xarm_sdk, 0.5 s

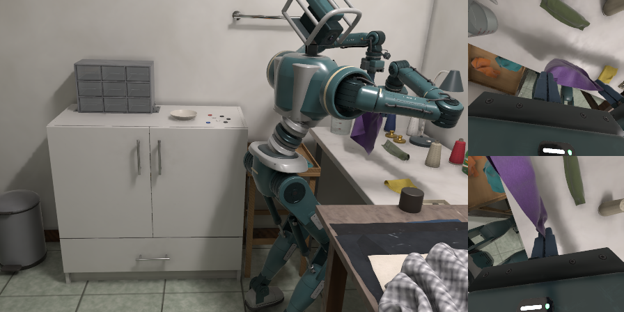R 374 -47 988, 14 33 -93, 93 -36 1, 2. L 415 123 1063, 0 -1 -100, -9 -100 0, 1. Base. Camera -842 -1400 1416, 36 87 -35, 93 -37 4
right.set_servo_cartesian([374.5, -46.6, 987.6, 179.4, -21.0, 68.9])
right.set_gripper_position(13)
left.set_servo_cartesian([414.6, 123.3, 1062.5, 179.7, -0.2, -4.9])
left.set_gripper_position(10)
base.move(0.0, 0.0, 0.0)

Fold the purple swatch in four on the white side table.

right.set_servo_cartesian([350.9, -62.9, 1025.7, 179.2, -9.0, 71.3])
right.set_gripper_position(12)
left.set_servo_cartesian([407.6, 132.2, 1047.5, 179.9, 0.2, -6.1])
left.set_gripper_position(0)
base.move(-0.1, 0.0, 0.0)
